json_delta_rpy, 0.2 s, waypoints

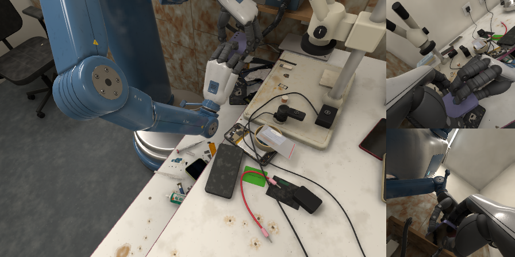R 415 -38 251, -2 100 2, 2 -2 100, 25, tips 21 43 176, 34 89 178, 9 89 178, -14 57 93, -30 55 85. L 416 -4 256, 0 0 -100, -100 0 0, 70, tips 21 -20 177, 33 -111 178, 9 -110 178, -14 -61 79, -31 -60 72. Camera 739 -696 797, -38 46 -80, 83 54 -9

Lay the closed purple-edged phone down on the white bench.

{"right": {"position": {"x": -0.1, "y": 3.0, "z": -0.5}, "rotation": {"roll": -0.1, "pitch": 0.0, "yaw": -0.1}, "thumb": {"thumb_x": 0.0, "thumb_y": 0.1, "thumb_z": 0.0}, "index": {"index_x": 0.0, "index_y": -0.1, "index_z": 0.0}, "middle": {"middle_x": 0.0, "middle_y": 0.1, "middle_z": 0.0}, "ring": {"ring_x": 0.0, "ring_y": 0.1, "ring_z": 0.1}, "little": {"little_x": -0.4, "little_y": -0.1, "little_z": -0.1}}, "left": {"position": {"x": -0.1, "y": -0.3, "z": 0.5}, "rotation": {"roll": 0.0, "pitch": -0.1, "yaw": 0.0}, "grip": 0.40, "thumb": {"thumb_x": 1.7, "thumb_y": -32.6, "thumb_z": -5.2}, "index": {"index_x": -1.6, "index_y": 16.4, "index_z": -2.3}, "middle": {"middle_x": -0.5, "middle_y": 16.4, "middle_z": -4.0}, "ring": {"ring_x": -0.2, "ring_y": -0.4, "ring_z": -0.5}, "little": {"little_x": 0.7, "little_y": 0.8, "little_z": 0.4}}}
